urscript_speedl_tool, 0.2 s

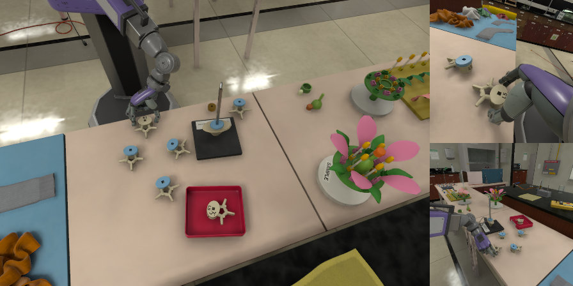R -218 749 536, 7 91 -41, -99 0 -17, 65, tips 15 7 122, 23 87 123, 7 88 123, -8 32 78, -18 32 70. Base. Camera 1551, 5 86 51, 100 -6 0

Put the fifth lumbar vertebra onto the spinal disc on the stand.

speedl(in_tool([0.000, 0.000, 0.000, 0.00, 0.00, 0.00]), a=5)
rq_move(78)
set_thumb([0.000, 0.007, -0.003])
set_index([0.000, -0.008, 0.000])
set_middle([0.000, -0.008, 0.000])
set_ring([0.000, 0.000, 0.000])
set_little([0.000, 0.000, 0.000])
set_base([0.000, 0.000, 0.00])
